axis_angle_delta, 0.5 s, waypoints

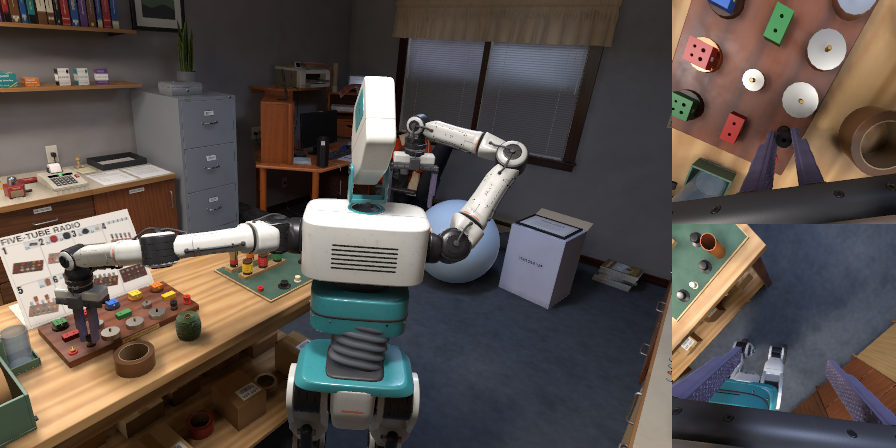R 341 -150 406, 0 0 -100, 0 -100 0, 128. L -38 774 56, 0 0 -100, -3 -100 0, 23. Base. Camera -1086 44 884, 93 3 -37, 5 -100 5

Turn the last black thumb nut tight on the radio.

right position: 0.0 0.0 0.0
left position: 0.0 -0.1 0.1; rotation: -0.01 0.00 -1.00 62.4; gripper: 1.8
base: 0.0 0.0 0.0
